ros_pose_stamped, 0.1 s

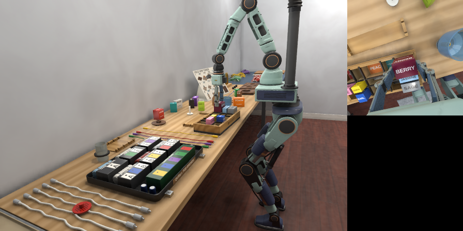R 329 122 870, -1 0 -100, -9 -100 0, 69. Base. Camera -113 1588 1235, 46 -85 -28, -89 -46 -7
pose: {position: {x: 0.3291, y: 0.1223, z: 0.8703}, orientation: {x: 0.999, y: -0.045, z: -0.004, w: 0.001}}
gripper: {position: 0.0691}
base: {forward: 0.0000, left: 0.0000, turn_left: 0.000}

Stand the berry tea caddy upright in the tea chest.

pose: {position: {x: 0.3292, y: 0.1223, z: 0.8526}, orientation: {x: 0.999, y: -0.045, z: -0.003, w: 0.001}}
gripper: {position: 0.0633}
